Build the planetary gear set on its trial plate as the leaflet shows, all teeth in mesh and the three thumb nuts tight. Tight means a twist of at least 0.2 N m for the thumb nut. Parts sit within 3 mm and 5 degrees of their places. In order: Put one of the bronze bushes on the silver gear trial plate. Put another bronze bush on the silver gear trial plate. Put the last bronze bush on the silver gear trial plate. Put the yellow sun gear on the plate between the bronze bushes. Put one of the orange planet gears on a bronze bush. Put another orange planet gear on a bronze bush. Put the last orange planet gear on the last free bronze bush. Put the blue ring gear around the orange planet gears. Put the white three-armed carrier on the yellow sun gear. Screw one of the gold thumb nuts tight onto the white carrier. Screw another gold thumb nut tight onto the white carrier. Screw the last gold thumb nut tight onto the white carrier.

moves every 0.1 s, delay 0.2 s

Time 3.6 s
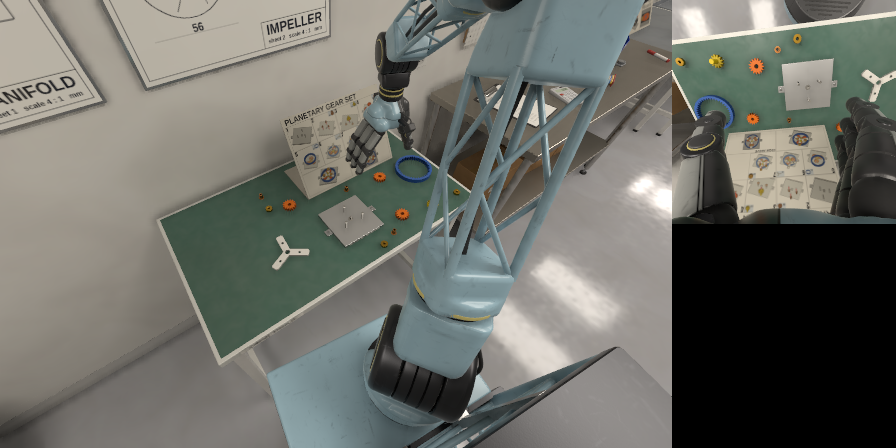C552 R535644428500600500410500456152t500408676i530590678m500590678r470590678e549511331

hold
Ri500503499r500503499
Ri500513494r500513494
Ri500520490r500520490
Ri500528483r500528483
Ri500521485r500521485
Ri500511491r500511491
Ri500505496r500505496
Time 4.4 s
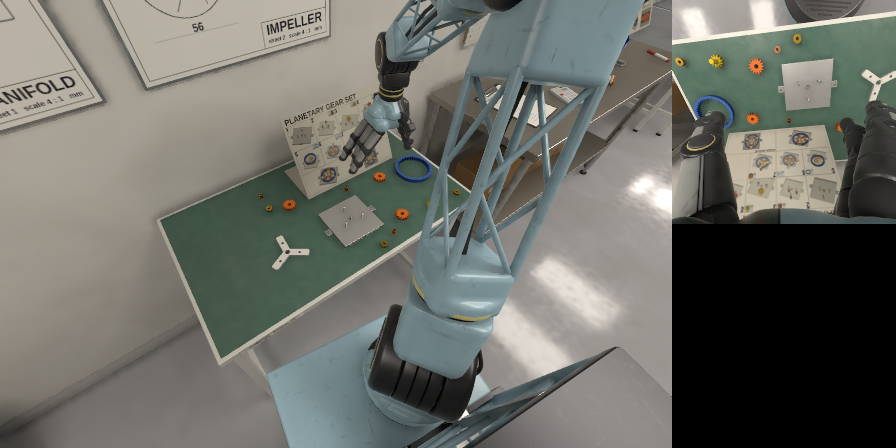C552 R535644428500600500410500456152t500407676i530616665m500590678r470616665e549511331

hold
Ri500507494r500507494
R501500499t500504500m500497500
R502500497t500507500m500493500
R504501495t500510500m500490500
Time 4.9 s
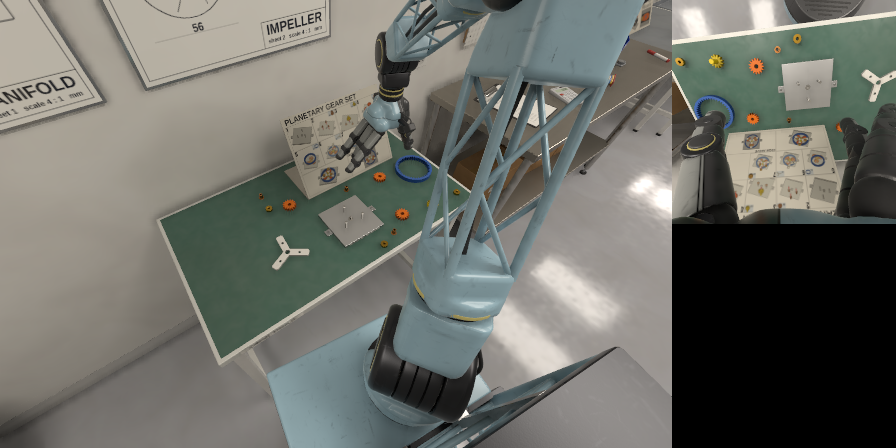C552 R535644428500600500410500456152t500408676i530623659m500590678r470623659e549511331

R506503493t500510499m500490499
R508505491500499500500t500510499m500490499
R509507490500498500500t500508500m500490500
R509509489500498501500t500506500m500490500
R509511488499498501500t500506500m500489500
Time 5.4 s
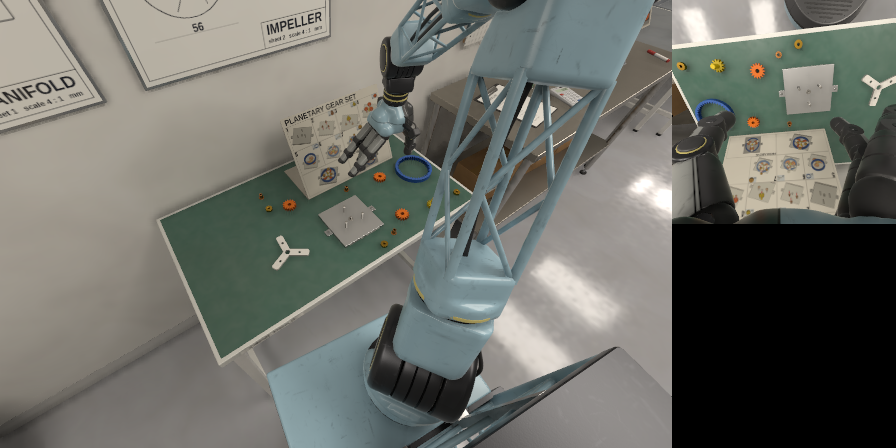C552 R538646424500600500410500456129t500422676i530625657m500574678r470625657e549511330

R511515487499497501500t500507500m500489500
R511518486500497500500t500508500m500489500
R511521486500497500500t500508499m500489500
R512523486499497501500t500508500m500488500
R512526487499497501500t500508500m500488500
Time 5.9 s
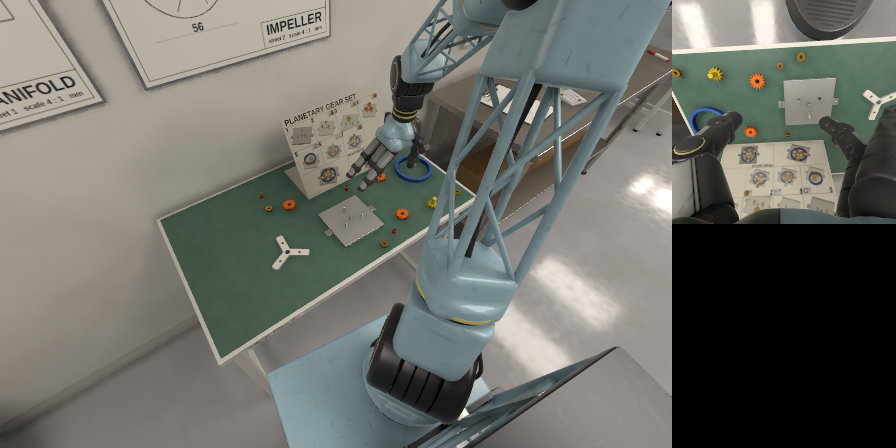C552 R543654418499600500413499451103t500431676i530625657m500558678r470625657e552511329

R511528487500497501500t500509500m500488500
R509529488500497500500t500510500m500489500
R508530489499497500500t500510500m500489500
R507530492499497501500t500509500m500488500
R506529493500498501500t500509500m500488500
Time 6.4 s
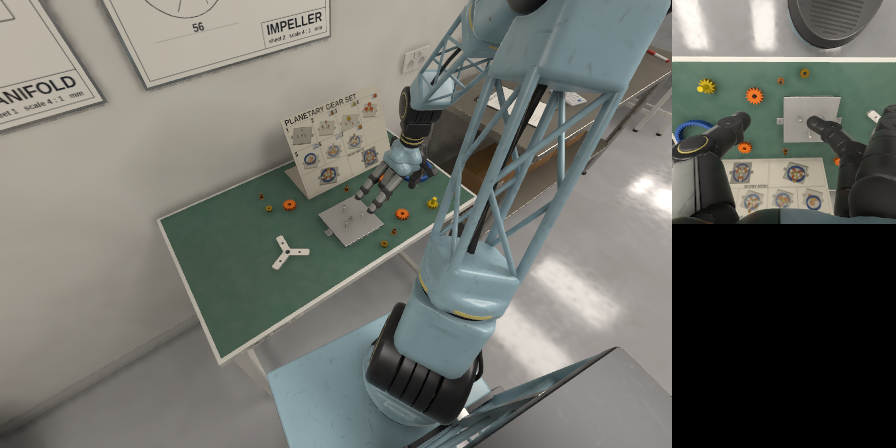C552 R549668411498600498416497446074t500444676i530625657m500541678r470625657e556513333

R505527494t500510500m500488500
R503525495500499500500t500511500m500495500
R502523497t500512500m500495500
R502521498t500512500
R501518499t500512500m500498500
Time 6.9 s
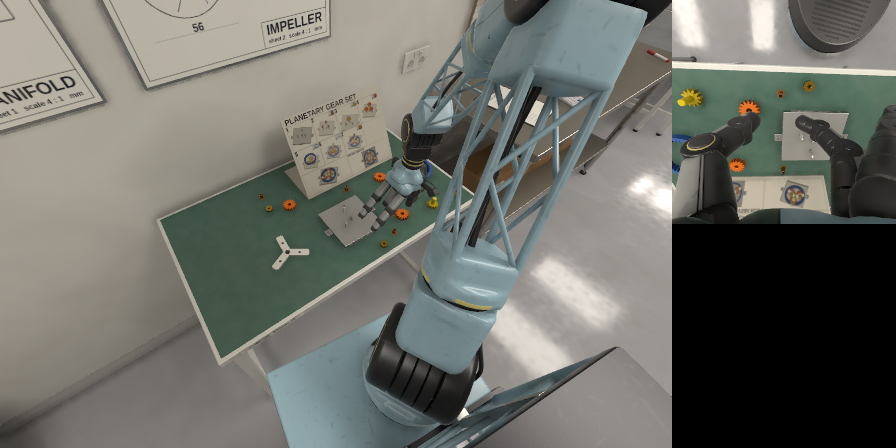C552 R552683408496600497417496444045t500457676i530625657m500526678r470625657e561519342

R501515499
R500513500t500508498i500498501m500487496r500498501
R499511500500499500500t500502500i500500499m500499500r500500499
R500508500t500503500i500501499m500502501r500501499
R500506500t500503501
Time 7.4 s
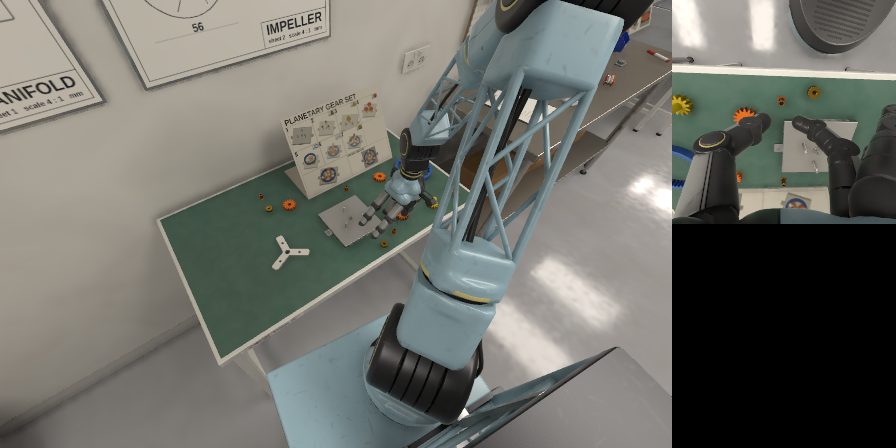C552 R552692407497600497418496444023t500471675i530623658m500518676r470623658e563523348

R500503500t500503500
R500501500
Rm500501500
hold
hold
R500502500
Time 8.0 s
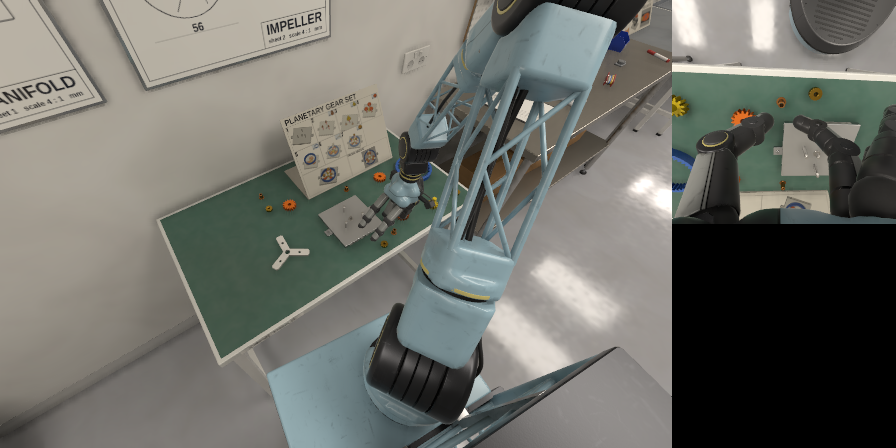C552 R552694407497600497418496443026t500474676i530625657m500523678r470625657e563525351

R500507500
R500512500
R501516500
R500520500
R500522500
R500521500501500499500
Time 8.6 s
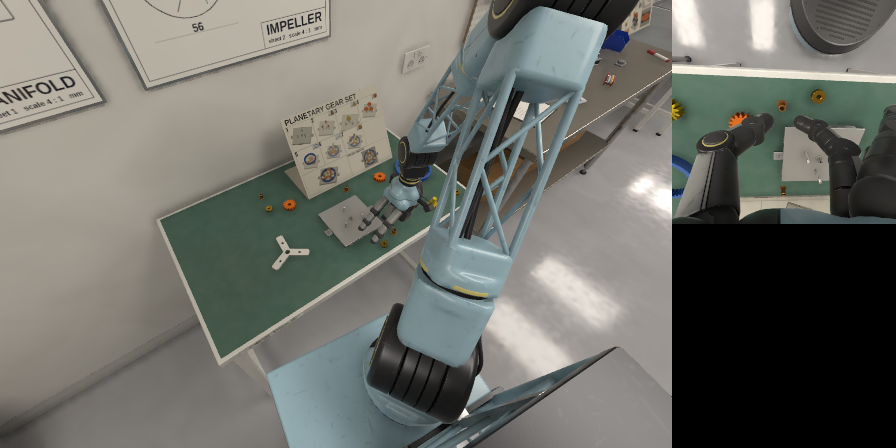C552 R552699407497600497418496443026t500474676i530625657m500524678r470625657e564528354

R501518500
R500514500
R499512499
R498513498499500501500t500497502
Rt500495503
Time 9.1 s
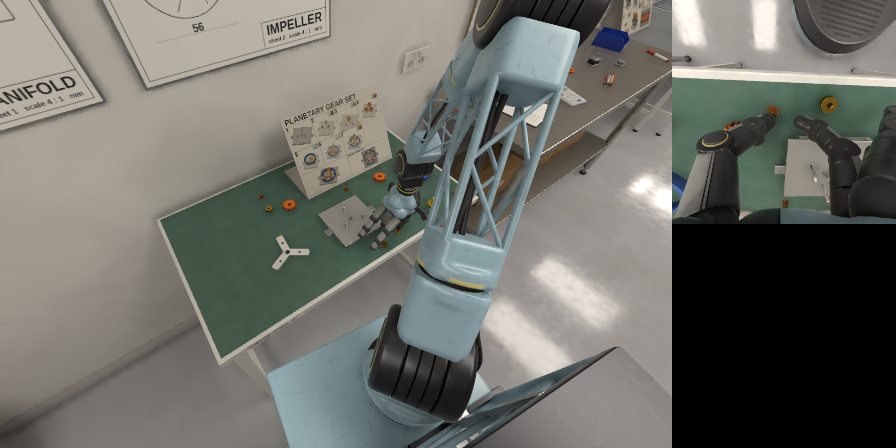C552 R553707408498600499418497443023t500477674i530625657m500524678r470625657e563533361

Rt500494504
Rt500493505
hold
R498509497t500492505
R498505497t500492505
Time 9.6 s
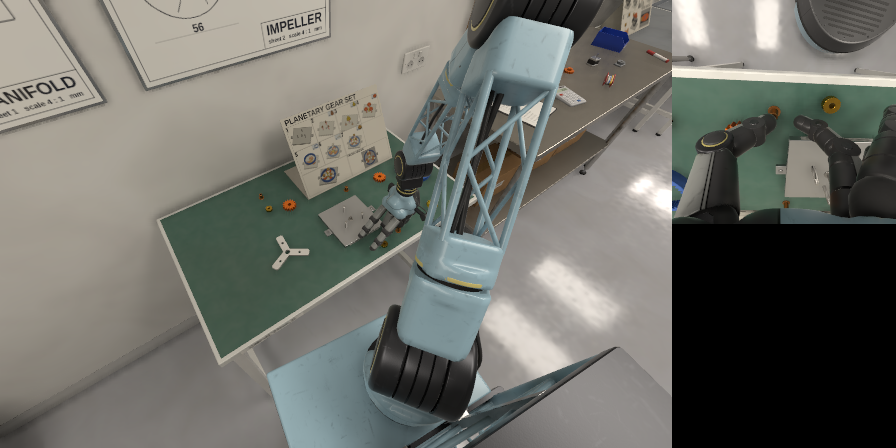C552 R553707409499600500418499443022t500478673i530625657m500524678r470625657e561533362

R498499498t500491505
R499492499
R503489501499497502500
R507489502499491501500t500500499
R509494504500488501500t500504498
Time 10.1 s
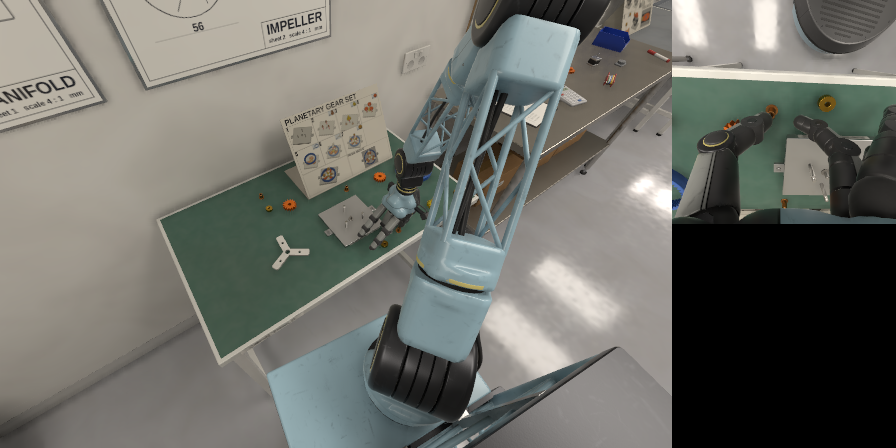C552 R552705407498600499418497443030t500470678i530625657m500524678r470625657e562531359

R508498505500489500500t500505497
R506501503500491500500
R503502502500494500500
R502502501500497500500
hold
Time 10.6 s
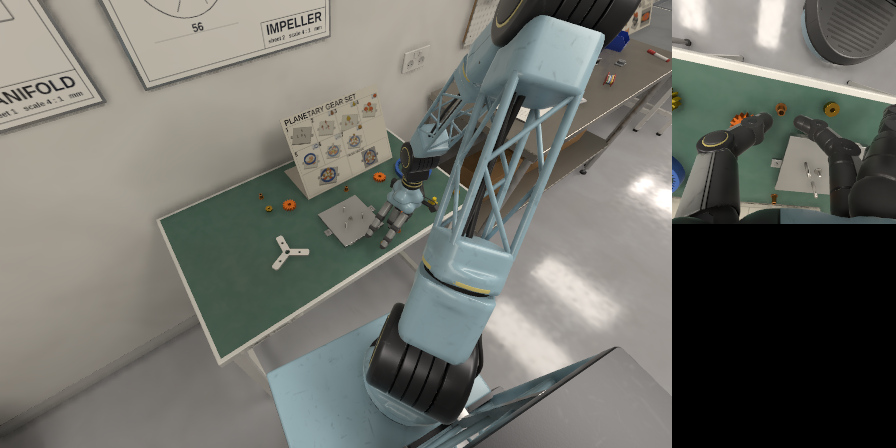C552 R556703409498600498429497430027t500473676i530625657m500524678r470625657e568531357

hold
hold
R500503500499499500500
R500506499
R501509500
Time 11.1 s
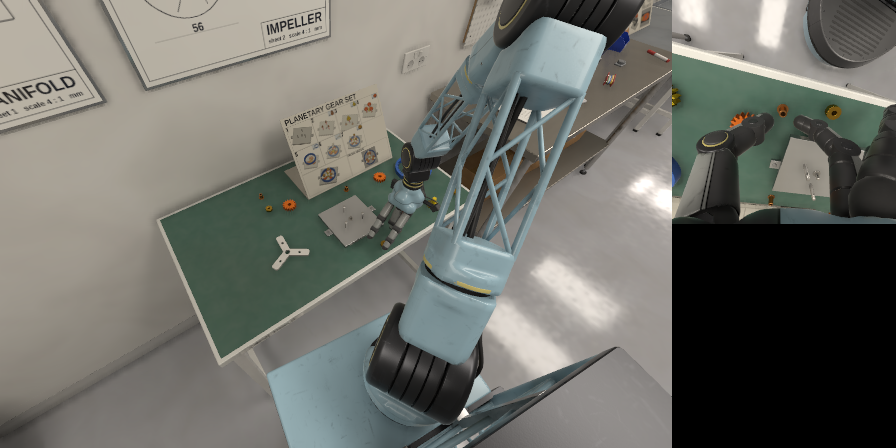C552 R557703410498600498431497428026t500474676i530625657m500524678r470625657e569532357

R501511500
R500511500
R499510500
R499507500
R500505500
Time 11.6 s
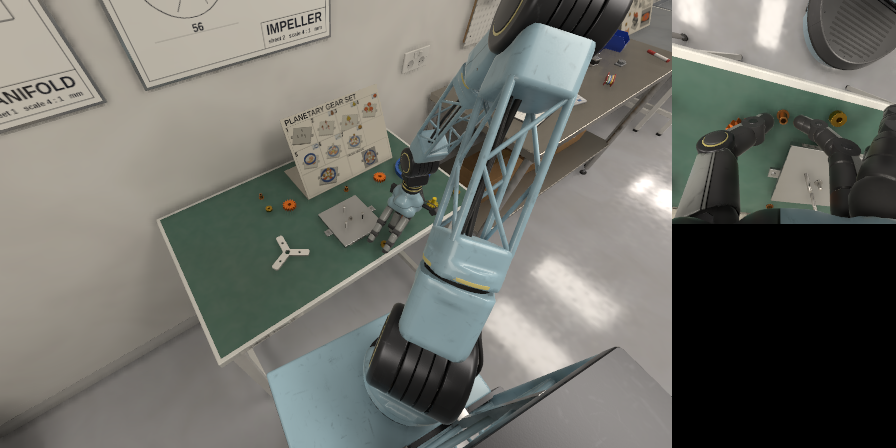C552 R557708409498600497432496427026t500474676i530625657m500524678r470625657e569535361

hold
hold
hold
Rt500503500m500496500
Rt500505500m500495500
Rm500495500
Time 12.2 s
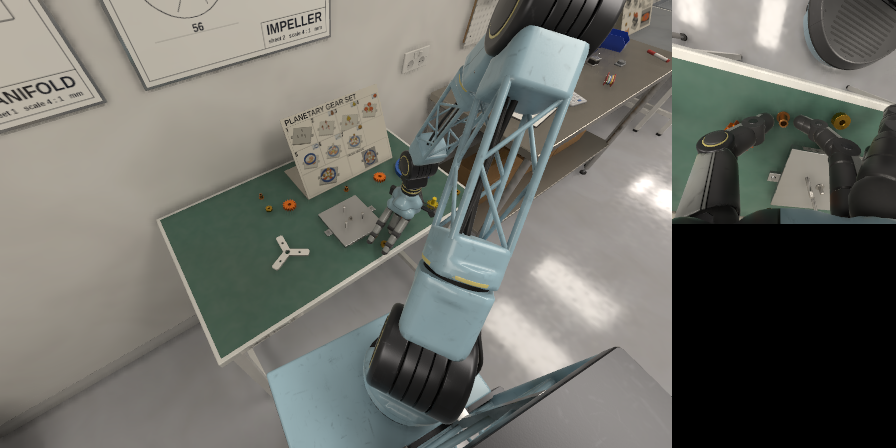C552 R557710409498600497432496427026t500474676i530625657m500523678r470625657e569537362

Rt500505500m500494500
Rt500505500m500494500
Rt500505500m500494500
Rt500505500m500494500
Rt500501499i500499501m500496498r500499501
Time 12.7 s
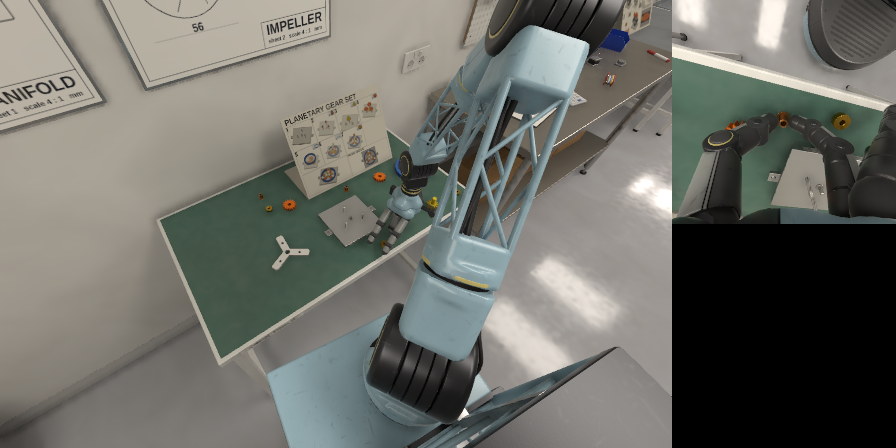C552 R557710409498600497432496427011t500481676i530625657m500515679r470625657e569537362

Rt500504498i500496504m500492496r500496504
Rt500507497i500493506m500488494r500493506
R500499500i500493506r500493506
R500496500t500508497i500492506r500492506
R500490500i500492506r500492506
R499485500i500492506r500492506
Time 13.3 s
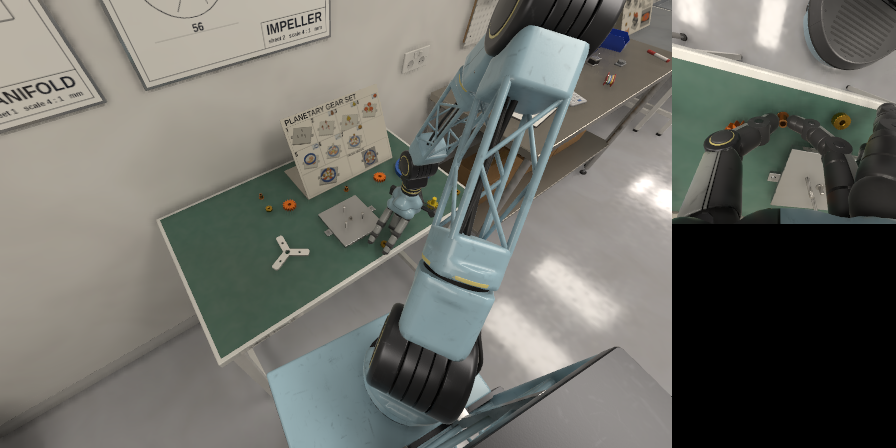C552 R557710409498600497432496427008t500482676i530619662m500513678r470619662e569536362

R496480500500501501500i500492505r500492505
R491477500500502501500i500492505r500492505
R485475500500503500500
R476474501500504500500i500493504r500493504
R467476502499506500500
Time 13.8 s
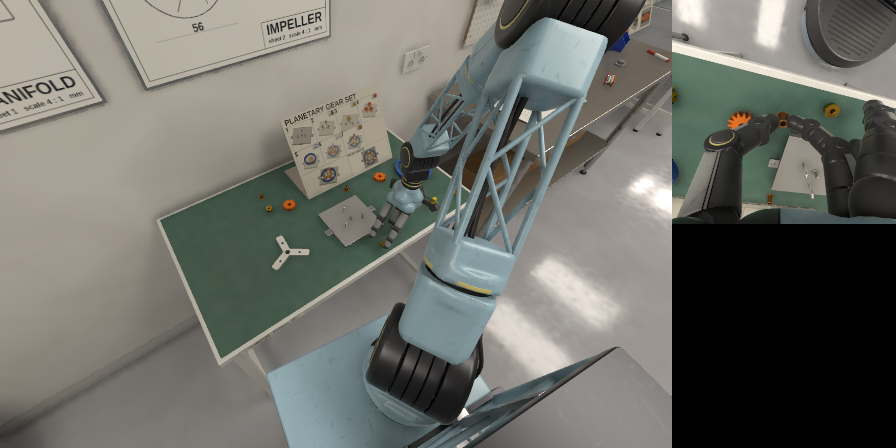C552 R555702409497600497431496428008t500482676i530607671m500513678r470607671e569531356

R459480502499508501500
R454485502499509501500i500497501m500489496r500497501
R451490502499510501500
R452495502500509501500i500497501r500497501
R456500503500508501500i500496501r500496501
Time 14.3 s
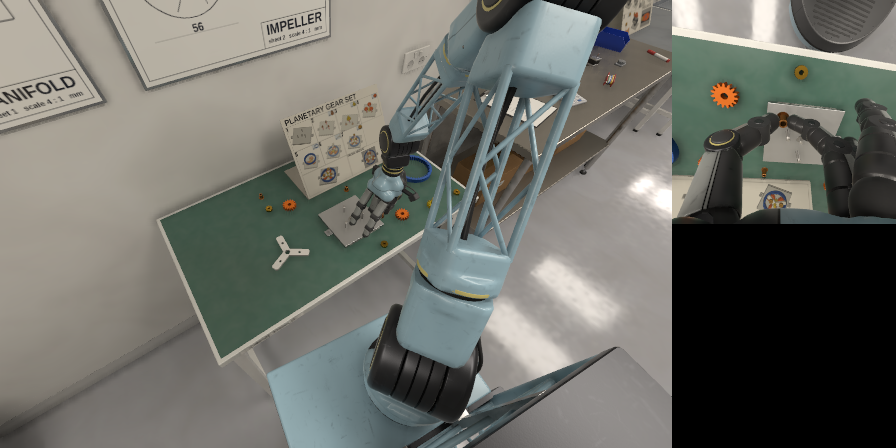C552 R537690410496600497422495437008t500482676i530600675m500513678r470600675e557524351

R462503502500507501500
R468507502500506501500
R476511501500505501500
R485514501
R493513501500502500500
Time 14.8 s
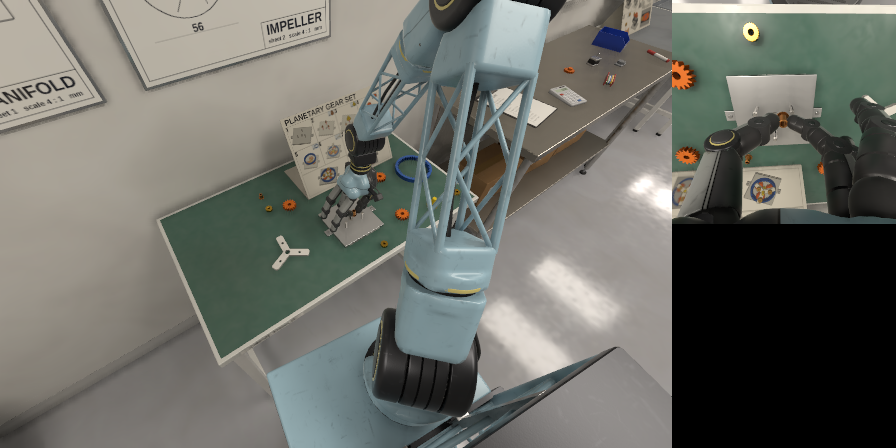C552 R515690412495600497414494449008t500482676i530594676m500513678r470594676e545524355

R497511500500501500500
R499507499
hold
hold
hold
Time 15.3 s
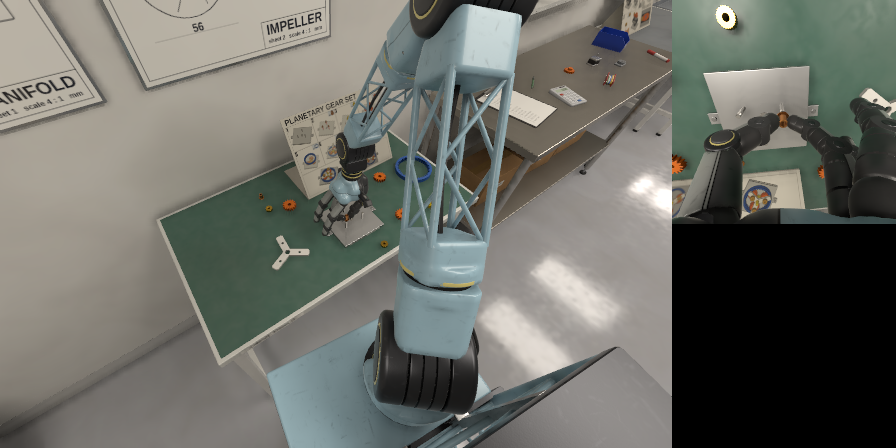C552 R511697412495600497412494452008t500482676i530594676m500514678r470594676e541528360

hold
R500503500
R500505499499500499500
R499505499
R499504500
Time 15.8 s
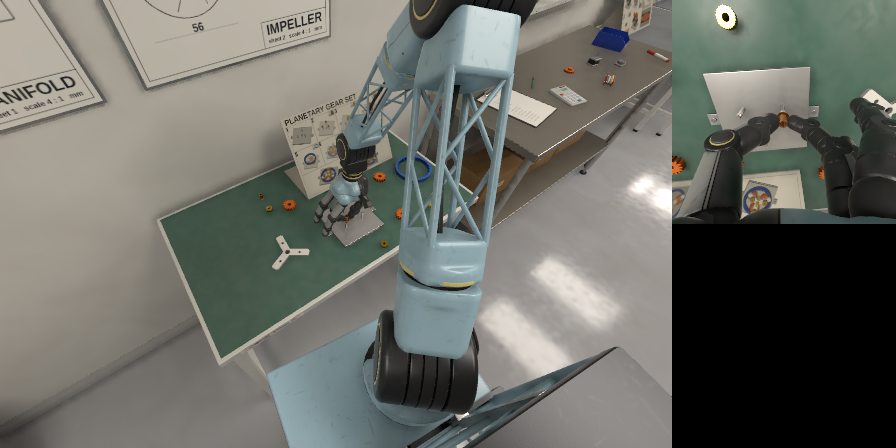C552 R511697412495600497412494452008t500482676i530594676m500514678r470594676e541528360

R500504500
R500504500
R500504500
R500504499
R500505500
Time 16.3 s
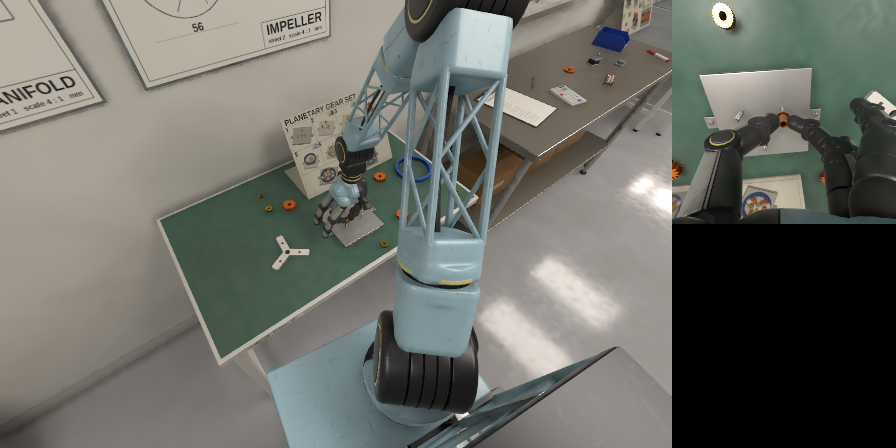C552 R511700412495600496412494452008t500482676i530594676m500514678r470594676e540530362

R500507500
R500509500
R500511500
R500511500
R500509500
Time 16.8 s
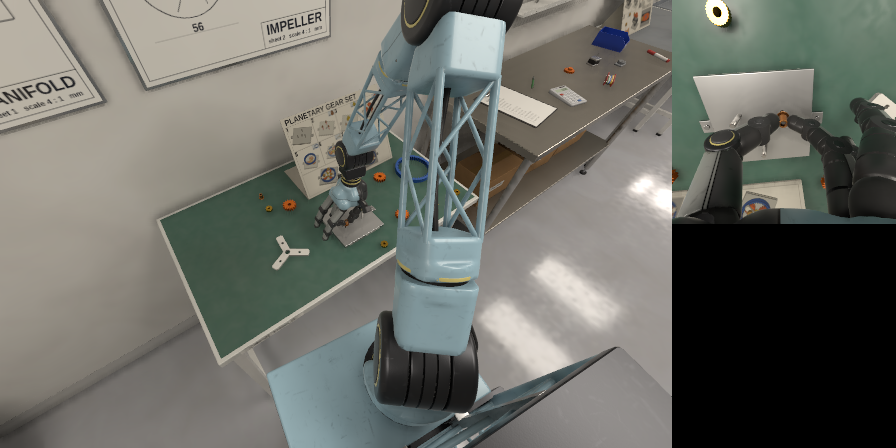C552 R510703411495600496412494452008t500482676i530594676m500514678r470594676e540532365

R500507500
R500505500
hold
hold
Rt500505498m500491497
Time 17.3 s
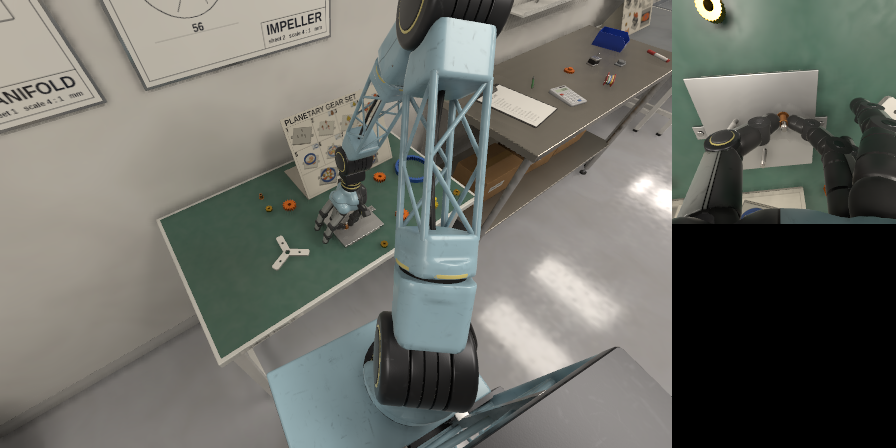C552 R511707411495600496412494452008t500482675i530594676m500514678r470594676e539535368

Rt500502499m500497499
Rt500499500m500501500
hold
Rt500499500m500501500
Rt500499500
Rt500496500i500502499m500503500r500502499
Rt500492500i500511495m500508499r500511495
Rt500490500i500516491r500516491
Rt500490501i500520488m500505500r500520488
Rt500492501i500518488r500518488
R500496500t500494501i500514490r500514490
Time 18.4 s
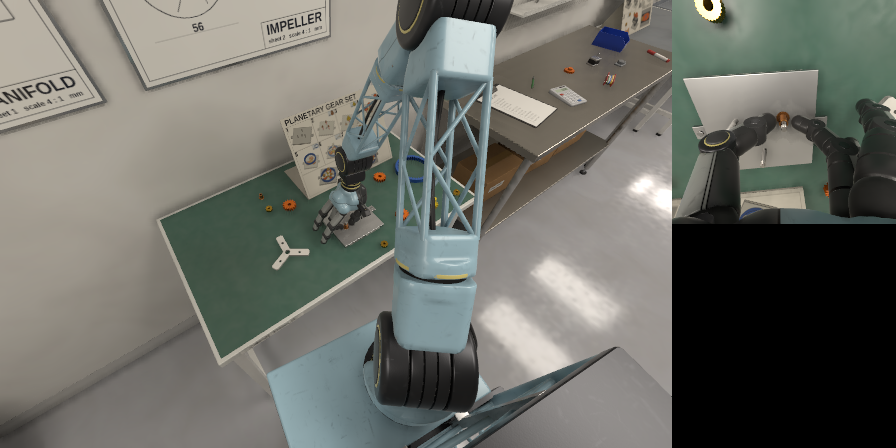C552 R510707411495600496412494452022t500476675i530604672m500522678r470604672e539535368

R500490500i500508494r500508494
R498482501t500501500
R494477502t500505500i500502498r500502498e498487486
R484478508500499500500e491490489
R473482513t500504500
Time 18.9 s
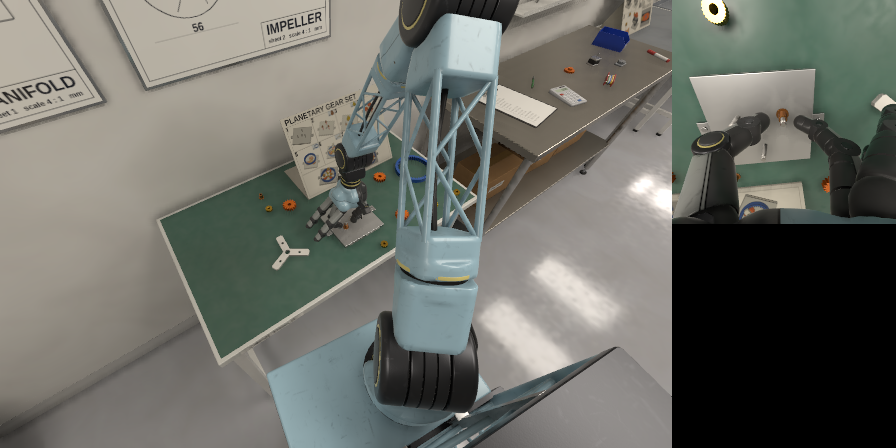C552 R510703411495600496412494452032t500469676i530624658m500524678r470624658e539532365

R462486519500499500500
R456488521500498500500
R452491523
R450493523500498500500
R450496523500498500500
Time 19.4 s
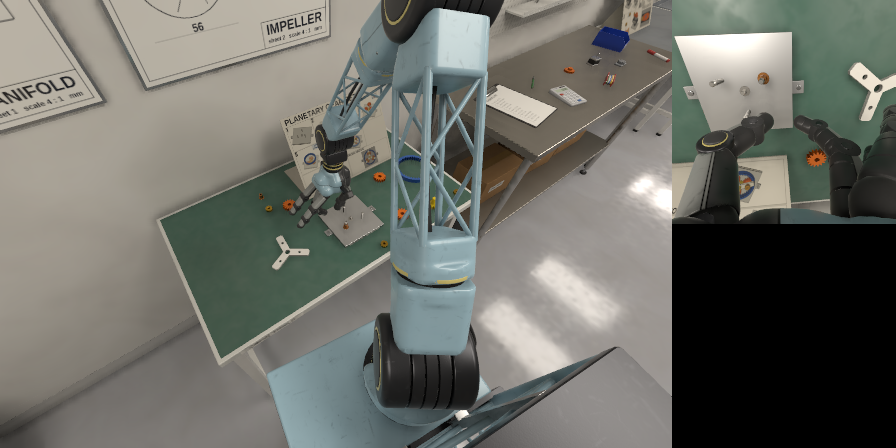C552 R495694419495600496413494450026t500474676i530625657m500524678r470624657e532530363

R451497524501498500500
R451498524501498500500
R450499524501498500500
R450501523501498500500
R451502523
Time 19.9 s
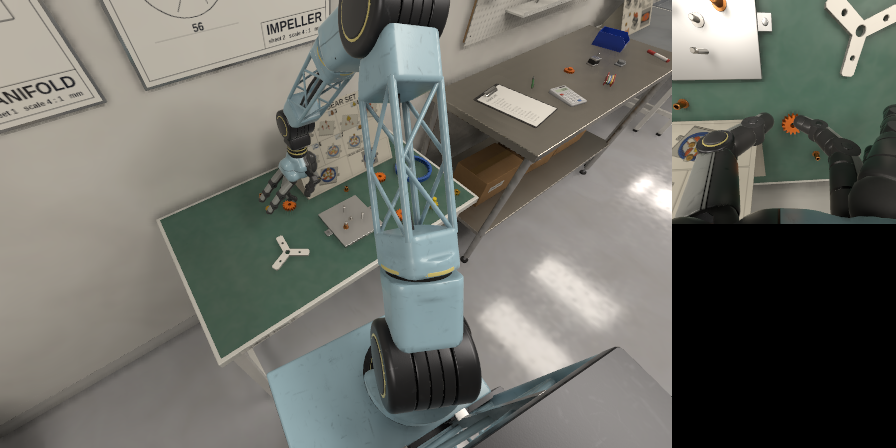C552 R469691432496600496415495447026t500474676i530625657m500524678r470625657e518538370

R452503523501499500500
R455505522501498500500
R459507519
R466508516501499501500
R475510512501499501500
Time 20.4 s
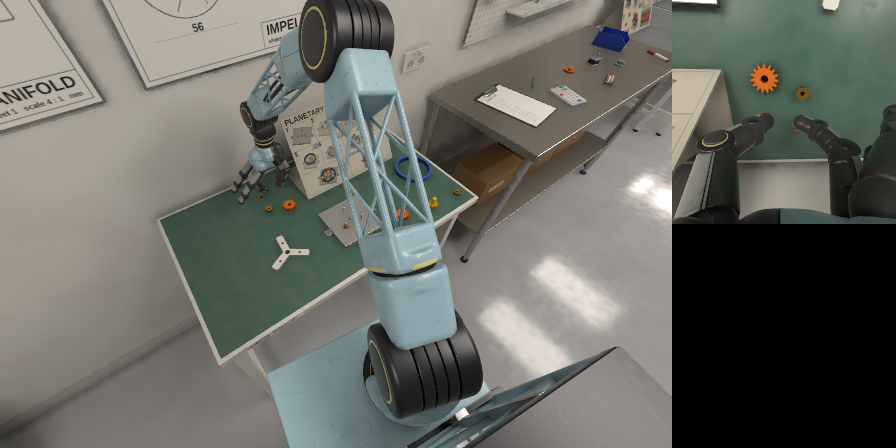C552 R443693444497600497417496445026t500474676i530625657m500524678r470625657e504551377

R483513508
R491513504
R497510501
R501505500
hold
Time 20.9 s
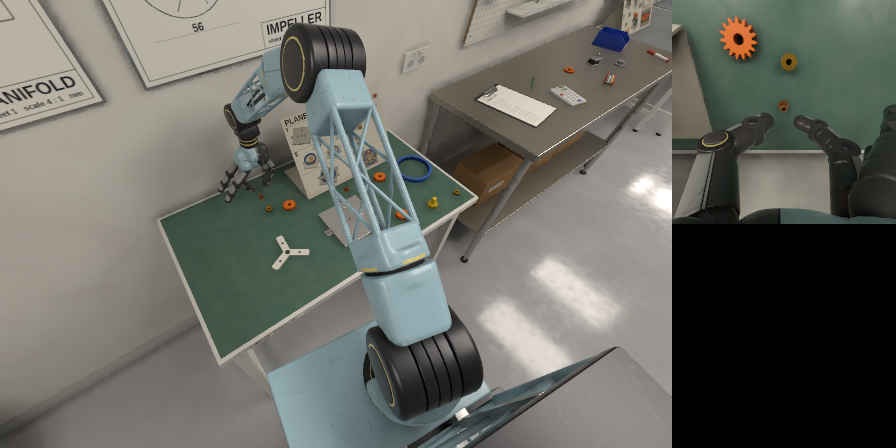C552 R431699449497600497418496444026t500474676i530625657m500524678r470625657e496561382

hold
hold
R500503500
R499508499
R499513499501499500500
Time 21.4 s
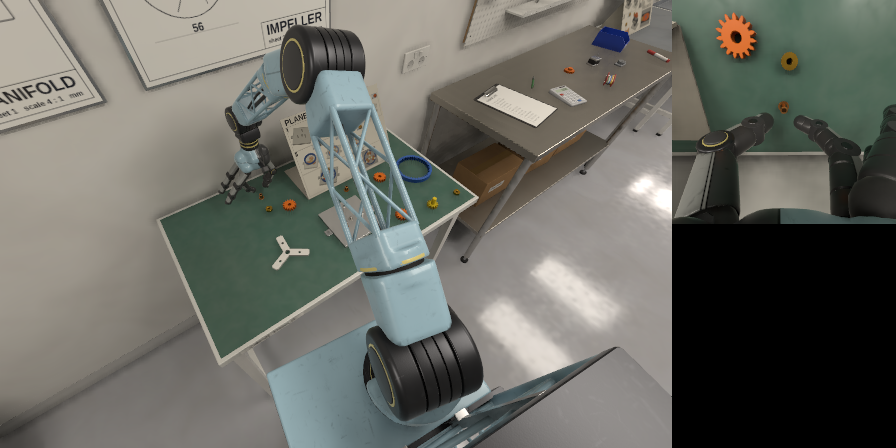C552 R431700449496600497418496444026t500474676i530625657m500524678r470625657e495562382

R499515498
R500515499
R500514500
R500511500
R500507500
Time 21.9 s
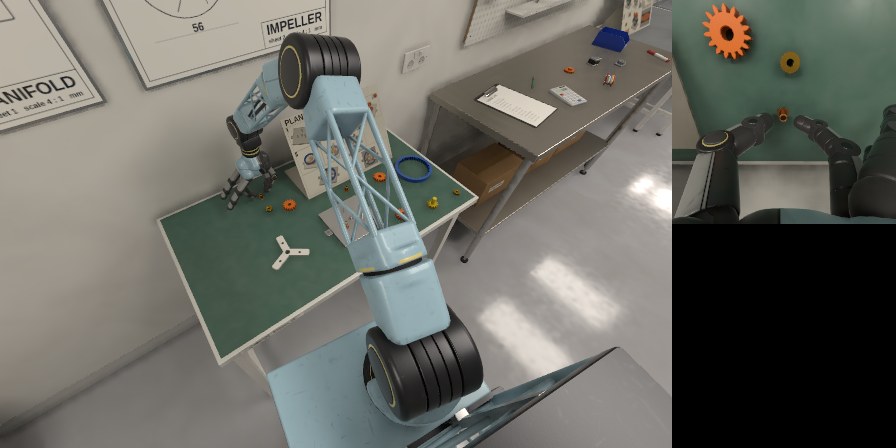C552 R431707449497600498418496443026t500474676i530625657m500524678r470625657e494565383

R500503500
R500501500
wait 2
Rt500502500m500498500
Rt500505500m500495500
Rm500495500
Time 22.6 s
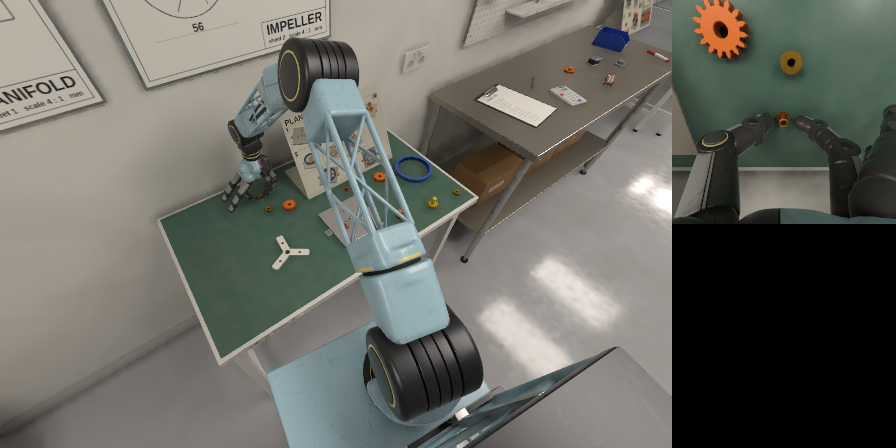C552 R430710449496600498418496443026t500474676i530625657m500524678r470625657e493567384

Rt500505500m500495500
Rt500505500m500495500
Rt500505500m500495500
Rt500505500m500495500
Rt500501500m500499500
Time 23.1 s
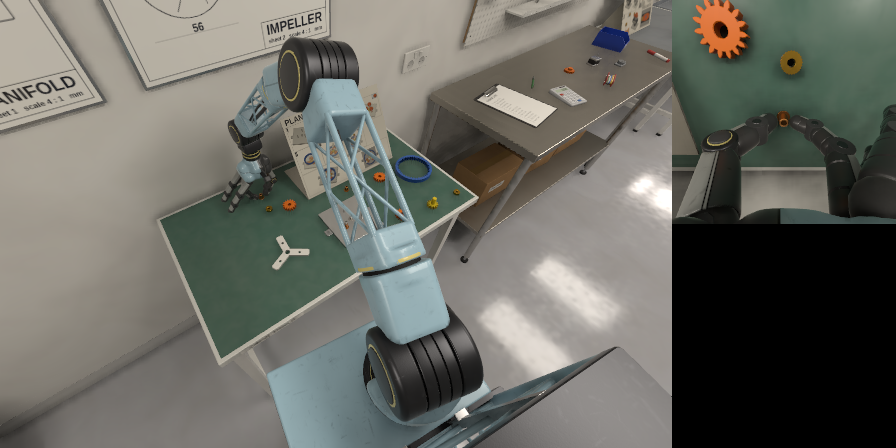C552 R430710449496600498418496443014t500480676i530625657m500517678r470625657e493567384

Rt500502499i500499501m500495498r500499501
Rt500505498i500494505m500490496r500494505
Rt500507497i500493506m500487495r500493506
R500496500t500507497i500492506m500489495r500492506
R500492500t500508497i500492506m500488495r500492506
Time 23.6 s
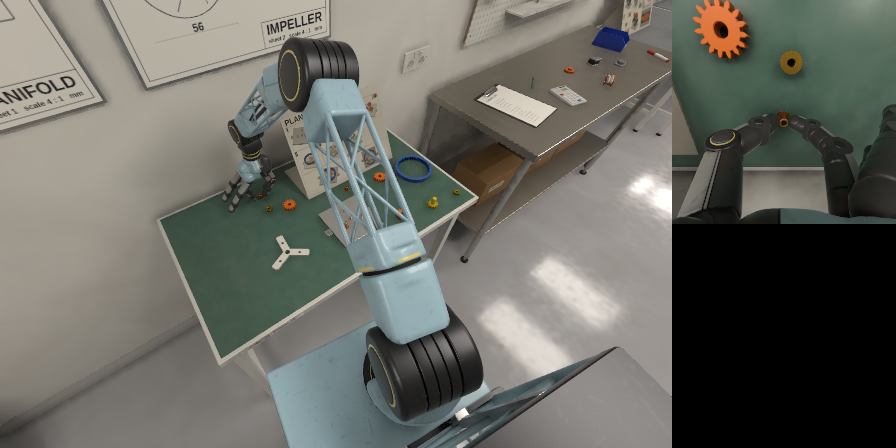C552 R430710449496600498418496443009t500482676i530623658m500515678r470623658e493567384

R502486499i500492506r500492506
R505482498i500492505r500492505
R511478497i500492505r500492505
R519476495i500492505r500492505
R529476493i500492505r500492505
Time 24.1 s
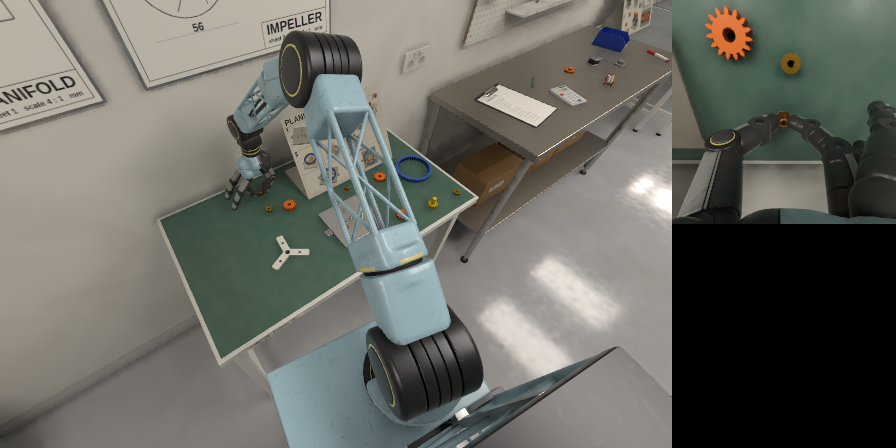C552 R431705449496600498418496443008t500483676i530611668m500514678r470611668e495563383

R537478491499500500500i500492504r500492504
R545482489i500492504r500492504
R550485488
R553488487499501500500
R554490487
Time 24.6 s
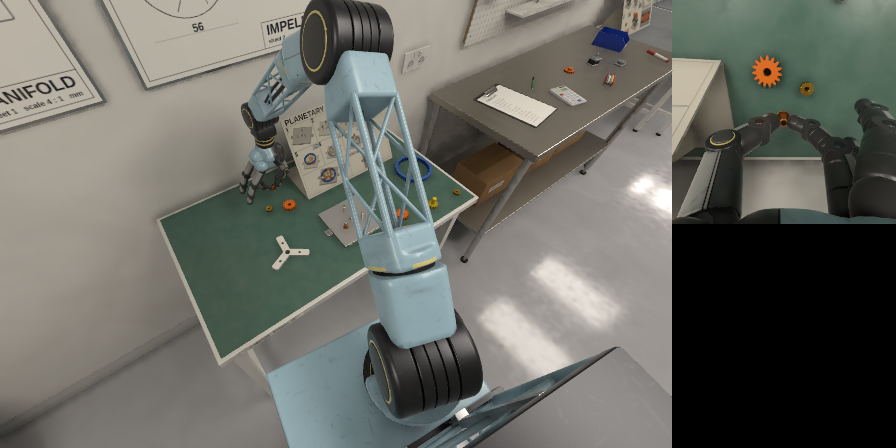C552 R447693445496600498418496443008t500483676i530599674m500514678r470599674e507550377

R555493486
R555495486499500500500
R555498486
R554500487499500500500
R551502488
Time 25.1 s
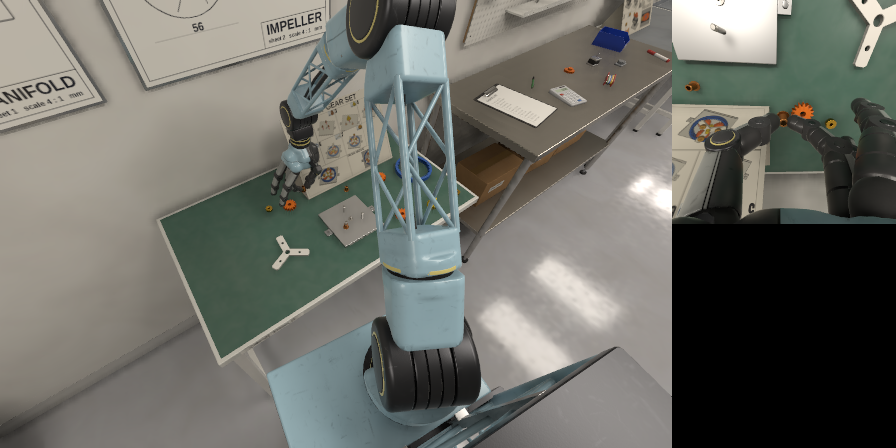C552 R476689437496600498418495443008t500483676i530596676m500514678r470596676e524538370

R546503489499500500500
R540506490
R533508492
R524511494
R515513496
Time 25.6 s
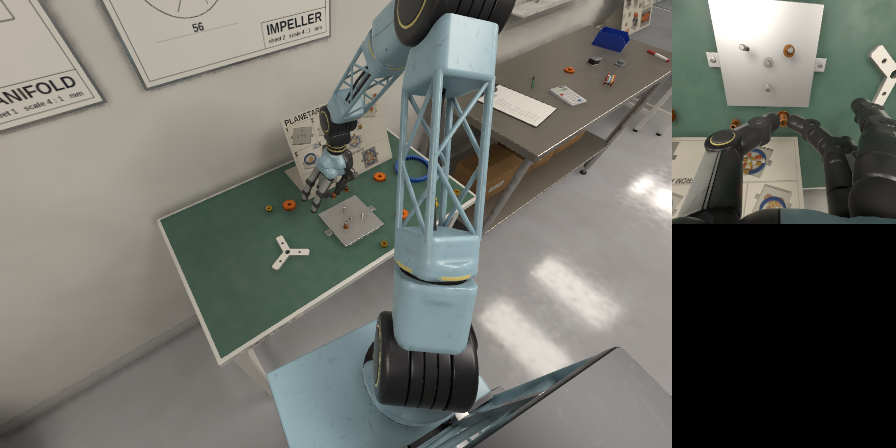C552 R501690431495600497418494443008t500483676i530596676m500514678r470596676e539533366

R508513498
R503510499
hold
R499501500
hold
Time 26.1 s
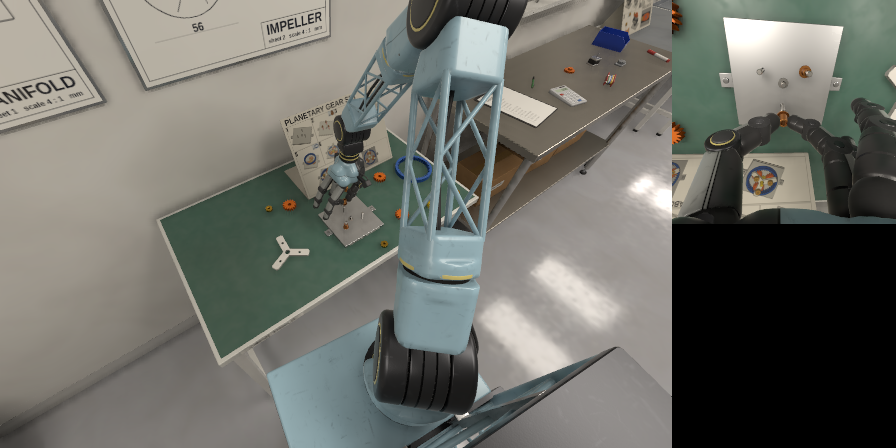C552 R509696429495600497418494443008t500483676i530596676m500514678r470596676e543535368

hold
R499503500
R499505500500500499500
R499506500
R500505500
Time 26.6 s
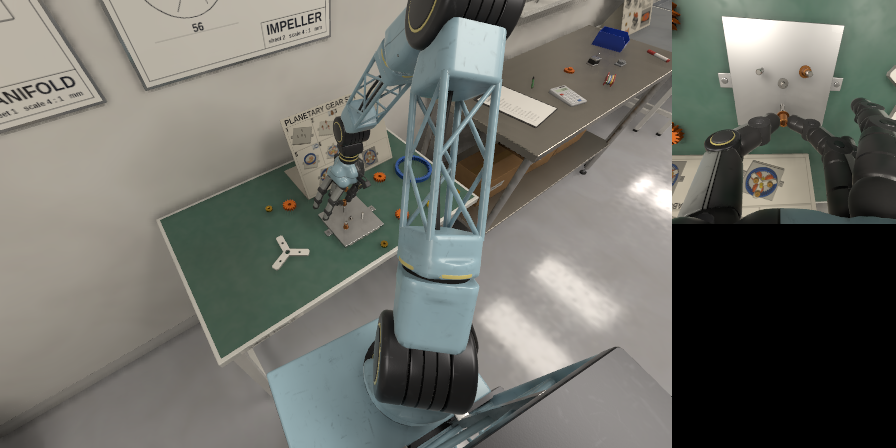C552 R509697429495600497418494443008t500483676i530596676m500514678r470596676e542535368

R501504499
R500503499
R500504500
R500505500
R500506500
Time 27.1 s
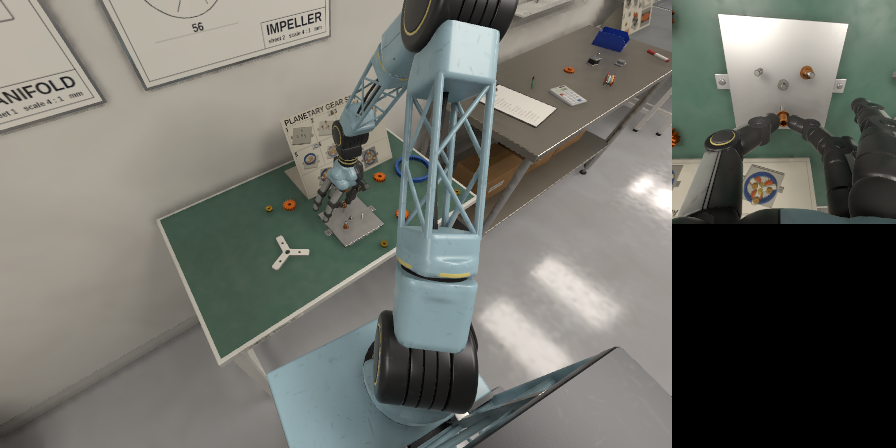C552 R509699429496600497418495443008t500483676i530596676m500514678r470596676e541537369

R500507500
R500509500
R500511500
R499510500
R499509500
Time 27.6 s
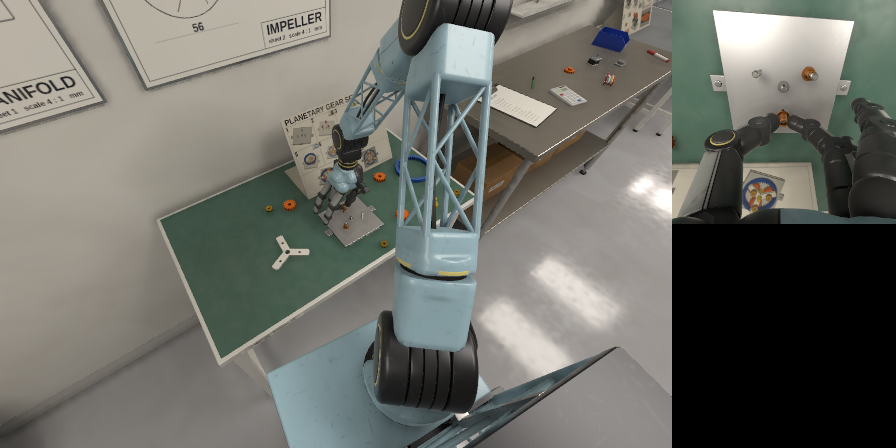C552 R509703429496600497418495443008t500483676i530596676m500514678r470596676e541539372

R500507500
R500505500
hold
R500501500
hold
